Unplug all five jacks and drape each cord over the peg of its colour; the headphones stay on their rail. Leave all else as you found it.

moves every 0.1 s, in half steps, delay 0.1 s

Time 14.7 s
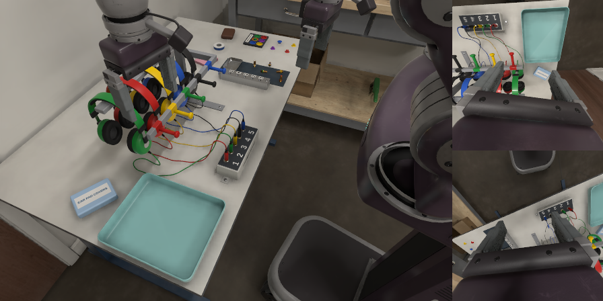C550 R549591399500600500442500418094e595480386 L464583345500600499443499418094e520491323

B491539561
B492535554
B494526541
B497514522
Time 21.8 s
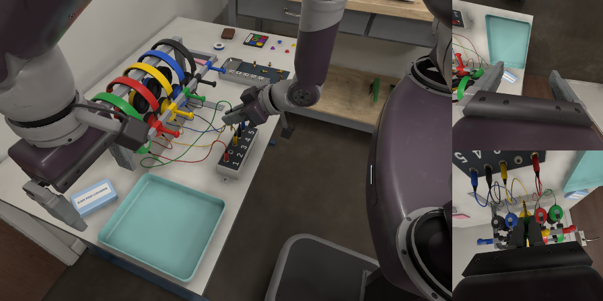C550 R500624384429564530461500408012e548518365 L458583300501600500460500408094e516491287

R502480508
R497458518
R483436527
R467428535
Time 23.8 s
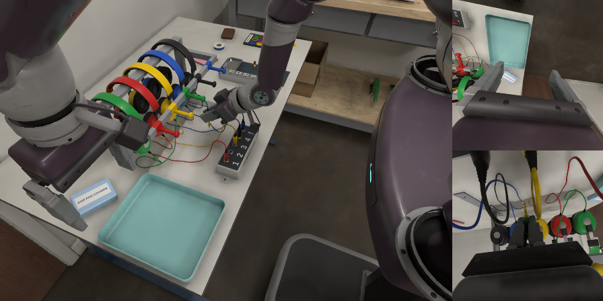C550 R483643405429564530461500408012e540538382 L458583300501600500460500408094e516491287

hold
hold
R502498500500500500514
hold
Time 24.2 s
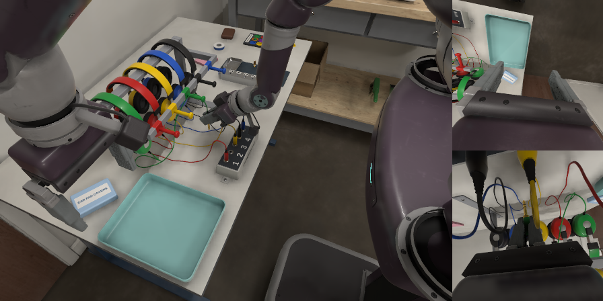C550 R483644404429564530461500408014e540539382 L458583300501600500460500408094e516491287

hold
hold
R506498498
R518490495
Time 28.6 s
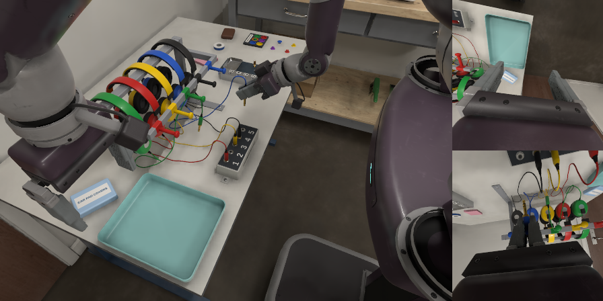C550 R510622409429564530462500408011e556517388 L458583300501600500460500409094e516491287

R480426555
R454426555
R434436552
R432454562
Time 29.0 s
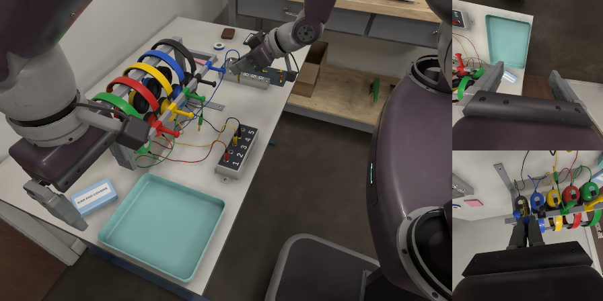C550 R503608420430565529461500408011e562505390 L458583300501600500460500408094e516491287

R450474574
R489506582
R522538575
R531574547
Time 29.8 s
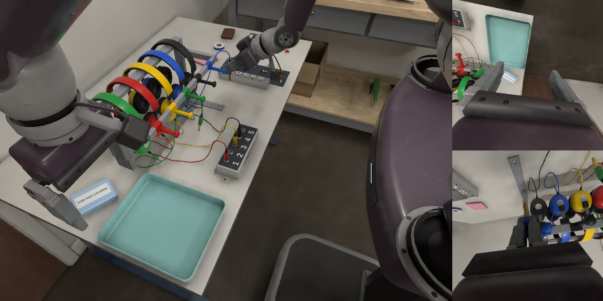C550 R499626439430565529461500408011e558521405 L458583300501600500460500408094e516491287

R494580488
R494562490
R496546492
R498526494
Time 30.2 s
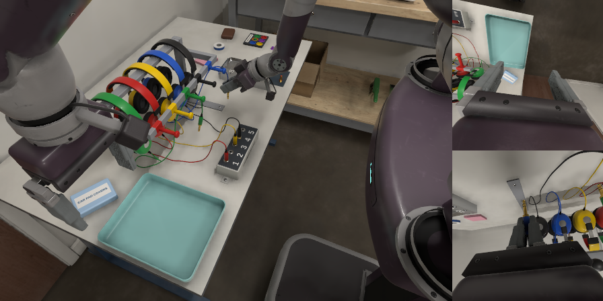C550 R497642438430564530461500408011e553536407 L458583300501600500460500409094e516491287

hold
hold
hold
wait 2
R502498500500500500514
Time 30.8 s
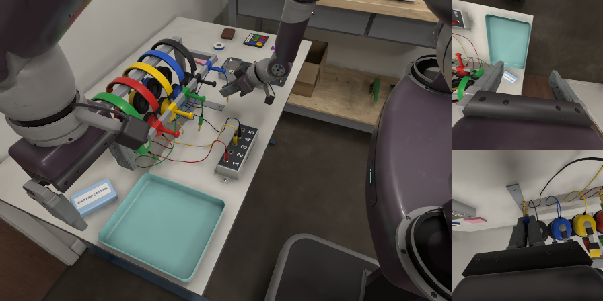C550 R497644437430564530461500408011e552540407 L458583300501600500460500408094e516491287

hold
hold
hold
R508492494
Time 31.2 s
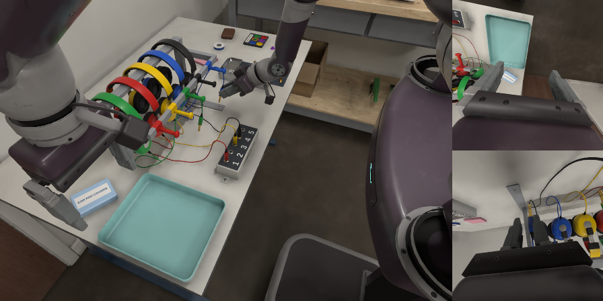C550 R497644438430565530461500408025e552539407 L458583300501600500460500408094e516491287

R522484487
R537472469
R546462449
R540458431
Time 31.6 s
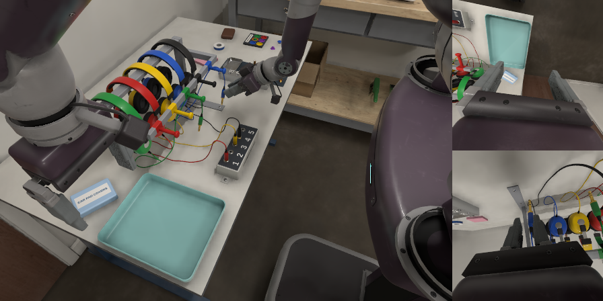C550 R503640433430565530461500408025e554536406 L458583300501600500460500408094e516491287

R531460417
R523472407
R521490403
R523510405
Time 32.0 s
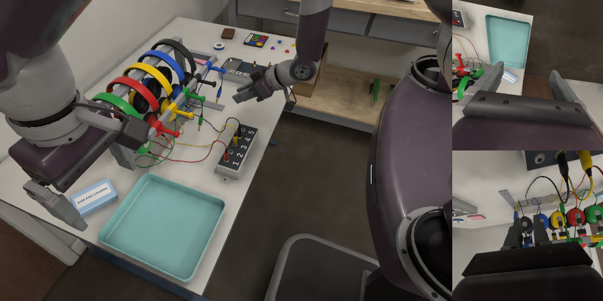C550 R509633416430565530461500408025e554527397 L458583300501600500460500408094e516491287

R525530409
R520552425
R505568452502500502500
R491568478
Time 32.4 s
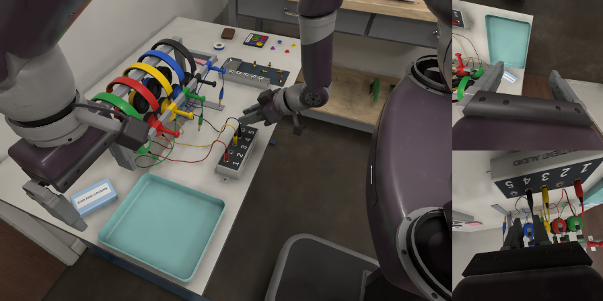C550 R512641399430564530461500408025e548533384 L458583300501600500460500408094e516491287

R482556497
R478540507
R478528511
R484518507
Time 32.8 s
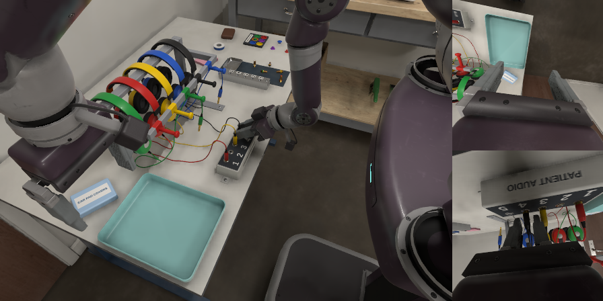C550 R508652398429564531461500408025e544546381 L458583300501600500460500409094e516491287

R492506504
hold
hold
R502498500498500500475
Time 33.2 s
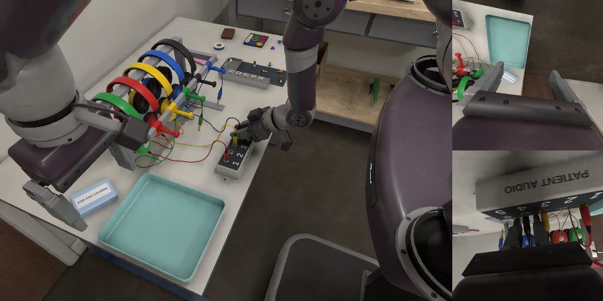C550 R506654399429564531461500408025e543548382 L458583300501600500460500408094e516491287

hold
R502500500500500500500
hold
hold
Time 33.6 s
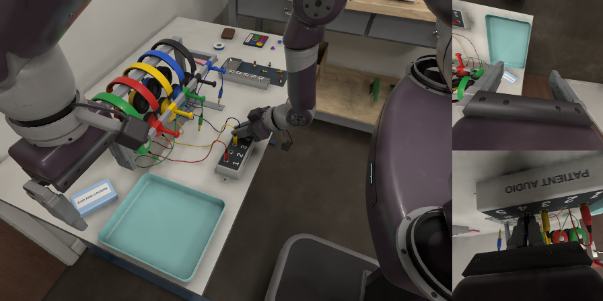C550 R506654399429564530461500408011e543548382 L458583300501600500460500408094e516491287

hold
R502492498
R502482498
R502466498
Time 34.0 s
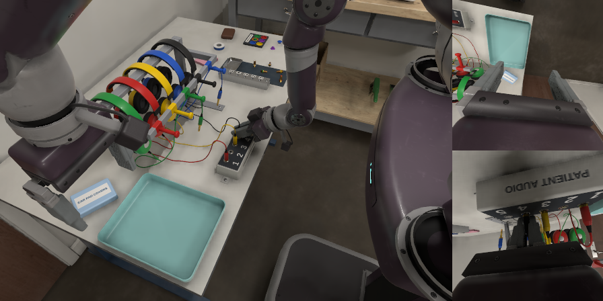C550 R506654399430564530461500408011e543547382 L457584300501600500460500408094e516491287

R502450498
R502428498
R504414498
R502404500
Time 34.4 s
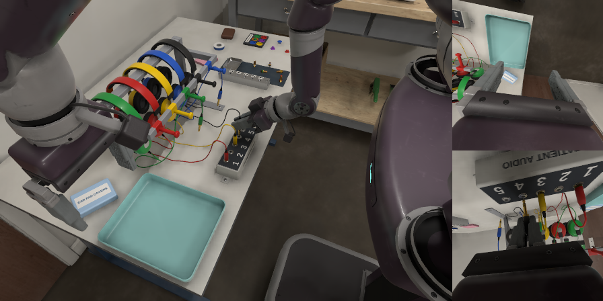C550 R507642399429564530461500408011e545538382 L458583300501600500460500408094e516491287

R500404500
R500428500
R502454500
R502478502
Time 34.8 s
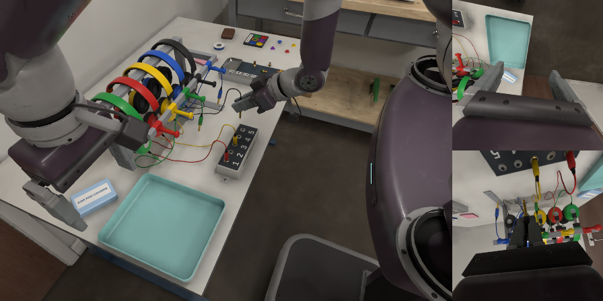C550 R506626399429564530461500408011e550520380 L458583300501600500460500408094e516491287

hold
hold
hold
hold
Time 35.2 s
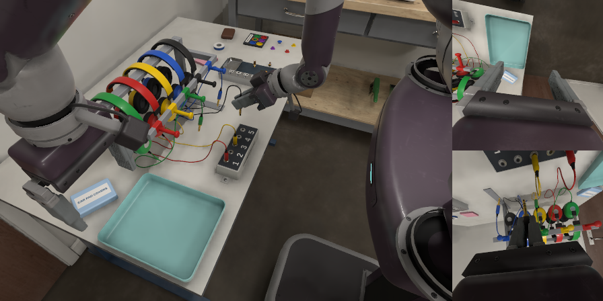C550 R506624399429564530461500408011e551518379 L458583300501600500460500408094e516491287

R506486514500498500500
R507472532500496500500
R504456552
R498442566
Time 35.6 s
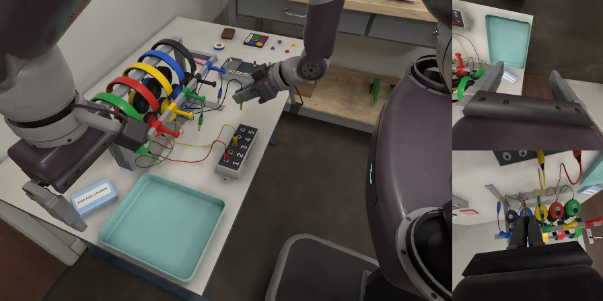C550 R507620403429564529462500407011e554515382 L458583300501600500460500408094e516491287

R478434565
R456436557
R433444546
R419456529
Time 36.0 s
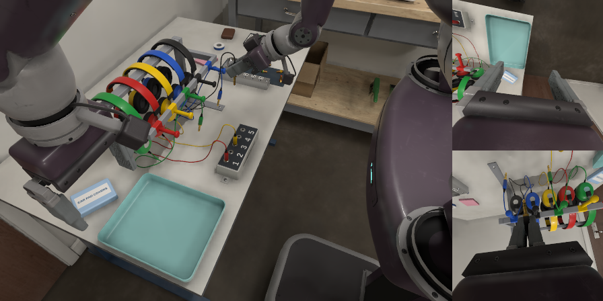C550 R501608416429564529462500407011e561505388 L458583300501600500460500408094e516491287

R422474486
R436494446
R462530433
R484562443
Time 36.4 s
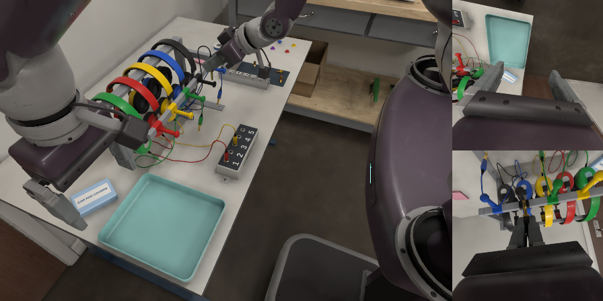C550 R485604413429564530462501408011e557504384 L458583300501600500460500409094e516491287

R501588466
R510600486
R512604498
R510600506
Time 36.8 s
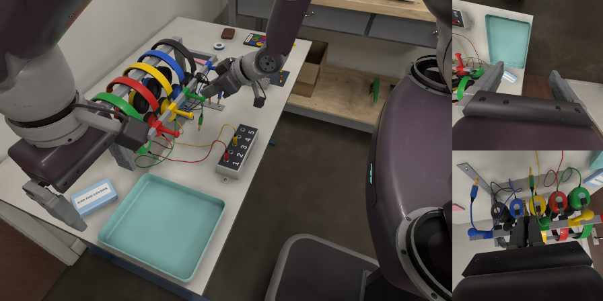C550 R485623406429564529462500407011e547517381 L458583300501600500460500409094e516491287

R506586510
R504568510
R502552510
R502540508
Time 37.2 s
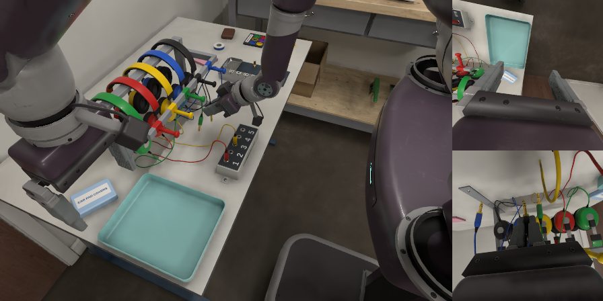C550 R485640408429564529462500407011e542534385 L458583300501600500460500408094e516491287

R502522504
hold
hold
hold
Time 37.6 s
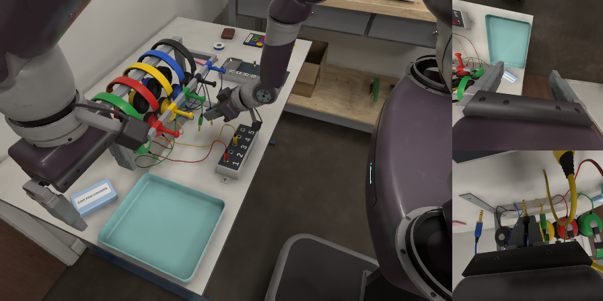C550 R485644409429564529462500407011e541539386 L458583300501600500460500408094e516491287

R502498500500500500514
hold
hold
R512492494
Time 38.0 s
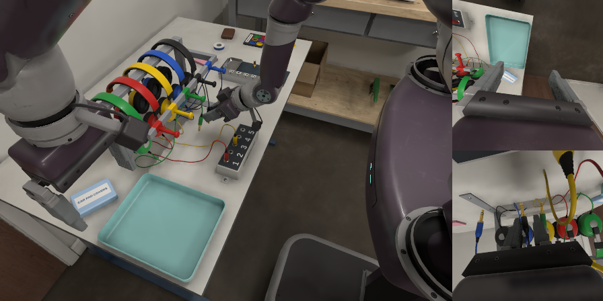C550 R485644409429564529462500407025e541539386 L458583300501600500460500408094e516491287

R530480485498500500500
R545466465
R552456444
R548454421
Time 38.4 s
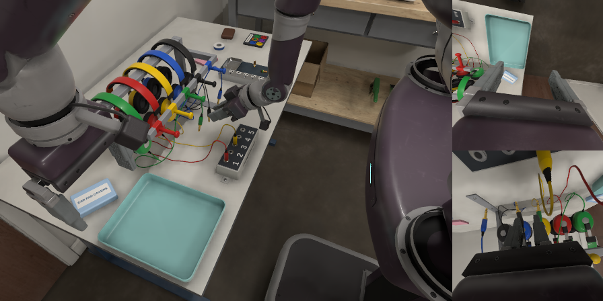C550 R491639404429564529462499407025e543534384 L458583300501600500460500408094e516491287

R541462405e498460424 Le498502500
R535484399
R537512399
R531544413
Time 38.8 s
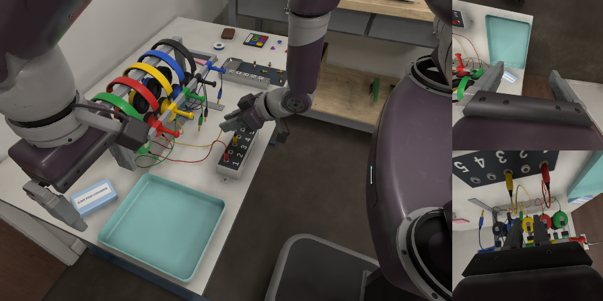C550 R499634385429565529462499408025e543526370 L458583300501600500460500408094e516491287

R522570435
R503574466
R486564494
R474548507
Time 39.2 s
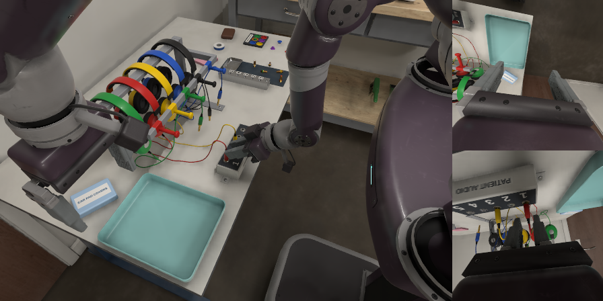C550 R502647374429564529462500408025e540539356 L458583300501600500460500408094e516491287

R474534511
R482518509
R494506504
hold
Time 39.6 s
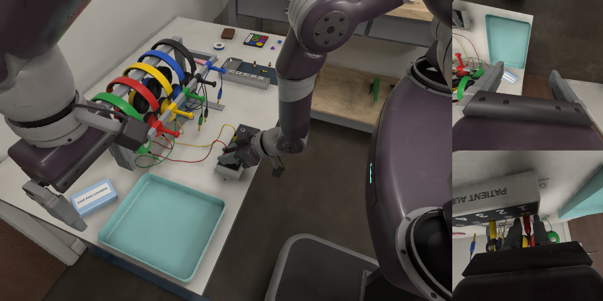C550 R497654375429564529462500407025e538547358 L458583300501600500460500408094e516491287

R502498500500500500475
hold
hold
hold
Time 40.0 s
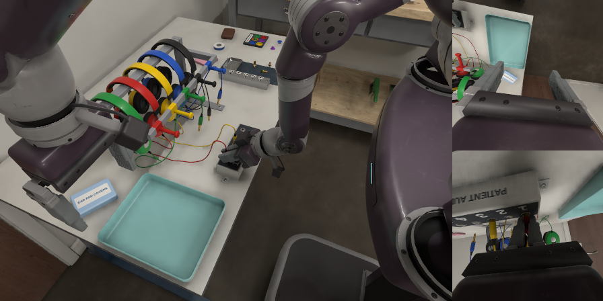C550 R497654375429565529462500407011e538547358 L458583300501600500460500408094e516491287

hold
hold
hold
R502490500
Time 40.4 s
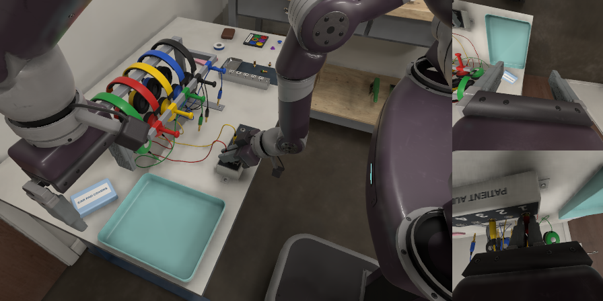C550 R497654375429565529462500407011e538547358 L458583300501600500460500408094e516491287

R502482502
R502466502
R502450500
R502428500
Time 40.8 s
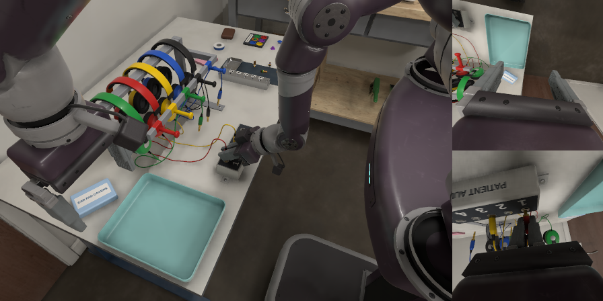C550 R497650376430565528462500407011e538544358 L457584300501600500460500408094e516491287

R502414502
R502406502
R502404502
R504426502
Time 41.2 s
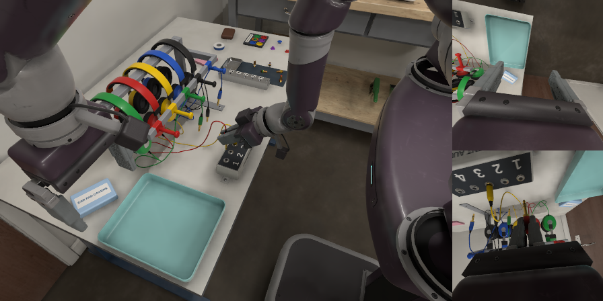C550 R497632376429565528462499407011e542528358 L458583300501600500460500408094e516491287

R504456502
R502480500
hold
hold
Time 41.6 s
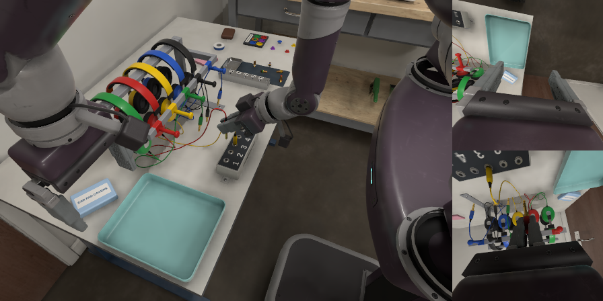C550 R497624376429565529462500407011e547518359 L458583300501600500460500408094e516491287

hold
R492484488
R481470475
R467454463
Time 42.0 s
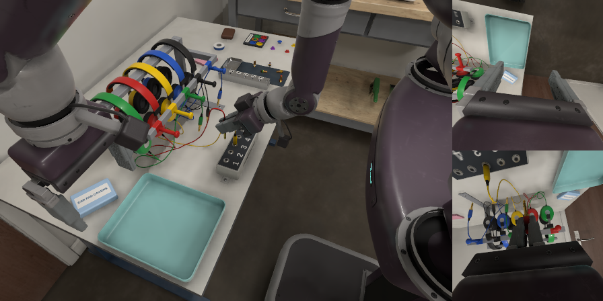C550 R495622374429564529462500407011e547517358 L458583300501600500460500408094e516491287

R453444459
R439436472
R428436492500500500500
R418446509
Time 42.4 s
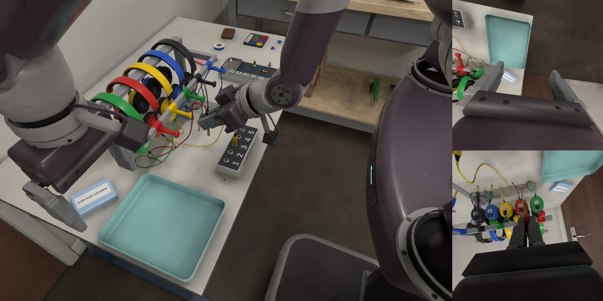C550 R484610368429564529462500408011e549509353 L458583300501600500460500408094e516491287

R414458513
R423476482
R438494446
R462530435
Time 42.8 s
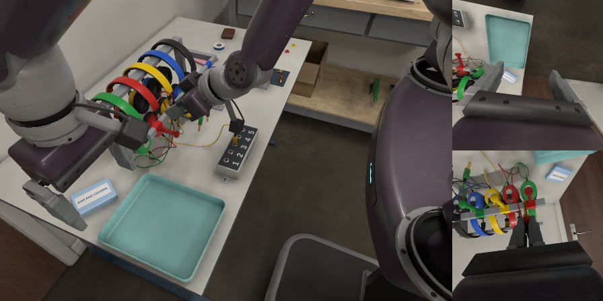C550 R467604367430565529462500408011e546507355 L457583300501600500460500408094e516491287

R486564446
R503588468
R510598488
R512602500
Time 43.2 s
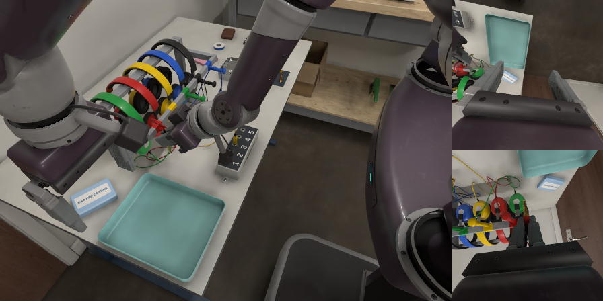C550 R463618357430565530461501408011e540518347 L458583300501600500460500408094e516491287

R510600506
R506586510
R502568512
R502554512
